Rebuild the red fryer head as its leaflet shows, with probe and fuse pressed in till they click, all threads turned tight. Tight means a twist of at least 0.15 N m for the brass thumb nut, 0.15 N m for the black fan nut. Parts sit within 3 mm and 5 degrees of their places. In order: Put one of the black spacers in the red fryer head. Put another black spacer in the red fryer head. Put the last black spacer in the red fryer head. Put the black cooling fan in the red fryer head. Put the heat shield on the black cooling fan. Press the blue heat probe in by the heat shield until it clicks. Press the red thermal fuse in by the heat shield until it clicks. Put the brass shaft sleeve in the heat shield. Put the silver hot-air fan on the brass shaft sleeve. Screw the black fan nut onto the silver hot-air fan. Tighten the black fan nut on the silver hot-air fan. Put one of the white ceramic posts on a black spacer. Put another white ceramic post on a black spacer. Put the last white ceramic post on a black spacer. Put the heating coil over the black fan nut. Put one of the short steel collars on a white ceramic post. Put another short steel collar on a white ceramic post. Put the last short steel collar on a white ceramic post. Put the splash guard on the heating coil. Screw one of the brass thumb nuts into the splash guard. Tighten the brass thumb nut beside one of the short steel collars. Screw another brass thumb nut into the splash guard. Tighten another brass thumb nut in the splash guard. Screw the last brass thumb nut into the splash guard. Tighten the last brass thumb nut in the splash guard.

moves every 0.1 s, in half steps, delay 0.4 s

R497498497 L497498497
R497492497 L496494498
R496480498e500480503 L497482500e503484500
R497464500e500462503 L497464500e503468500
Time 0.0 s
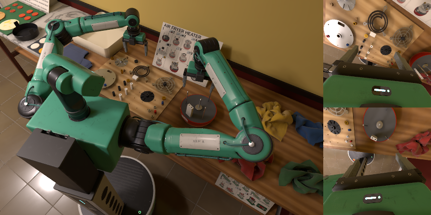C554 R540673402500600500597500474110e569638315 L464694486500600500596500473110e372651472

R497452497e500452503 L497450497e504456499
R497446497e497450503 L497446497e504456499
R497448497e498452504 L497448497e504458499
R497454500e498454504 L499454499e503460500
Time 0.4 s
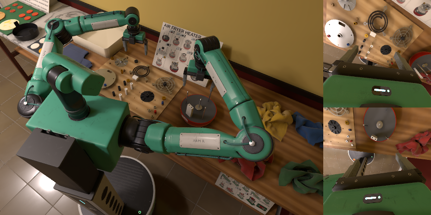C554 R540669402499600500597501474110e569634315 L464691487500600499596500473110e373648472

R497458500e501458504 L497460500e503462500
R496460498e501458504 L497460500e503462500
R497462497e503460503 L497462497e501462501
R497470497e504464502 L497470497e501466501
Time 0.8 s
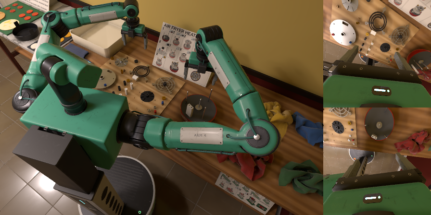C554 R540659402499600500597501474110e568624315 L464680486500600500596500473110e373638472

R497484497 L496484498
hold
hold
hold
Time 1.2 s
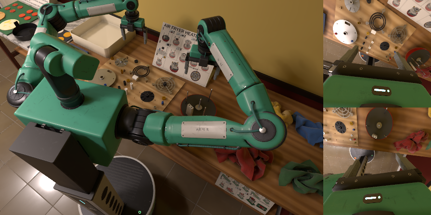C554 R540651402499600500597501474110e569616315 L464673486500600500596500473110e373630472

hold
B500500499
L497498497 B499496493
B496490481
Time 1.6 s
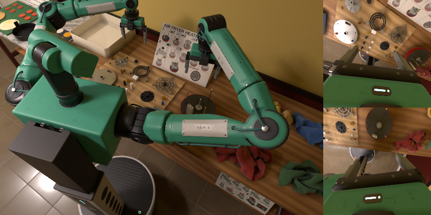C554 R540651402499600500597501474110e569616315 L464672487500600499596500473110e372629472

B493483466
B491477453
B489471442
B486466434
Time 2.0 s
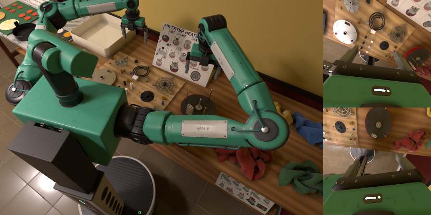C554 R542650398500600500596500472110e570616310 L468673485500600499596500471110e377629472

B484464427
B484463424
B484463424
B485464427
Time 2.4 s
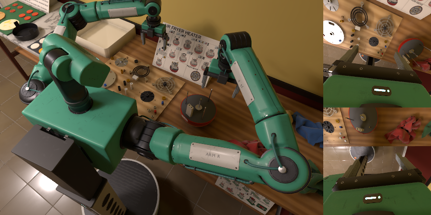C554 R560651369499600500590500457110e572616278 L501672467500600499590500456110e408629470

B486466432
B488471441
B490476452
B493482464
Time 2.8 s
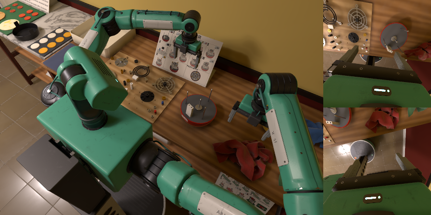C554 R575651326499600500578501438110e567616235 L539672434499600500578500437110e449629458

B496489478
hold
hold
hold
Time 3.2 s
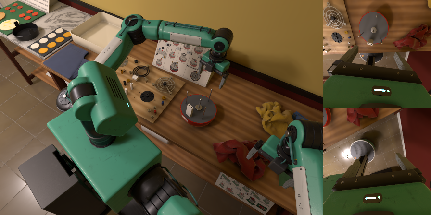C554 R580651296499600501568501427110e558615208 L559672408499600500568500427110e474629445

hold
hold
hold
hold
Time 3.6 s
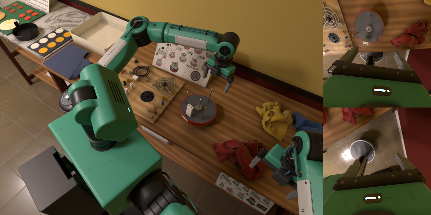C554 R579651295500600500567500426110e557615206 L561673407500600499567500426110e476629444

hold
L465500521499498501460
L431504537496496504460
L409508551494494505460
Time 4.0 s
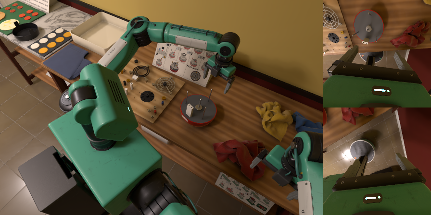C554 R580651293499600501567501426110e557616205 L561672406499600500567500425110e476629444

L402514555494494505460e418516552
L400518557493494507463e412516549
L402522555493494507500e411520544
L402528555494494508500
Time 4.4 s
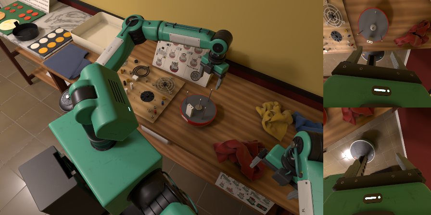C554 R580651294499600500567501426110e557616205 L550674413497600497569500427069e466631451

L402532555494492508500
L402534555493492507500
L405534555493494507500
L406536554493494507500e408530517
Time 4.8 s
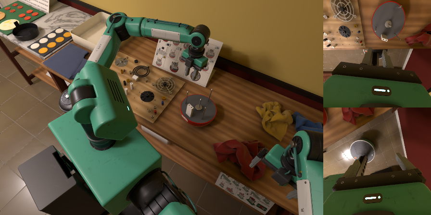C554 R580651294499600500567501426110e557616205 L530679425493599493572500430032e447635461

L406540554494494505500e406528512
L406542551494494505500e409528506
L406542551493494507500e411532502
L409544551493494507500e414528496
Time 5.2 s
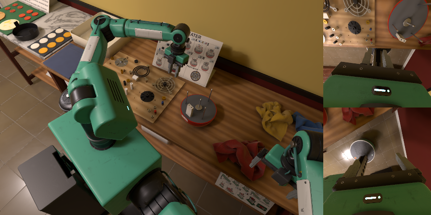C554 R579651294500600500567501426110e557616205 L510686437489599487575499434032e426643467

L411546553494492505500
L411548550494492505500
L411550550493494507500
L411552550493494507500
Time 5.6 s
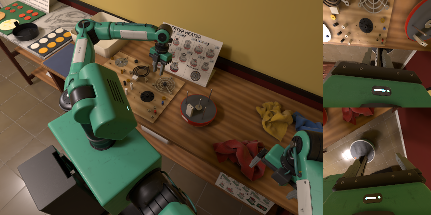C554 R579651294500600500567501426110e557616205 L491696448486597481578499438032e406649467

L412554549494494505500
L414554547494494505500
L416556548494494505500
L418560546494494505500e454510479
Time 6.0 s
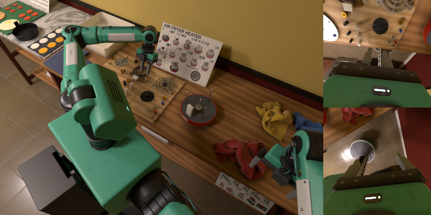C554 R579651294500600500567501426110e557616205 L472707459483595475581499442032e389655464

L419564545494494505500
L422566542494494505500
L430570538494494505500
L449566527494494502500
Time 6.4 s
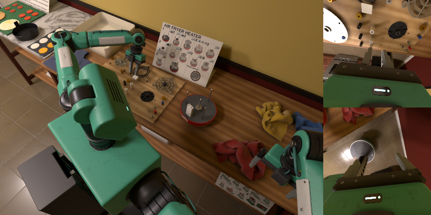C554 R579650294500600500567500426110e557616205 L455719469481593469584499446032e376659460

L468558515497496503500
L487534506499498501500
L497512500
hold
